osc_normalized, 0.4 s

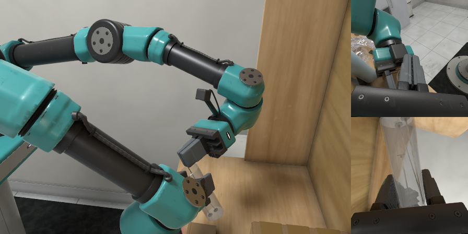R 730 -107 146, 33 90 -29, -88 17 -45, 43. L 703 -106 217, -57 -77 -28, -69 63 -35, 1. Camera 790 -649 623, -18 85 -49, 98 20 0

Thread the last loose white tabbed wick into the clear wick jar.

[0.000, 0.000, 0.000, 0.000, 0.000, 0.000, 0.29, 0.009, 0.001, -0.018, 0.000, 0.000, 0.000, 0.73]
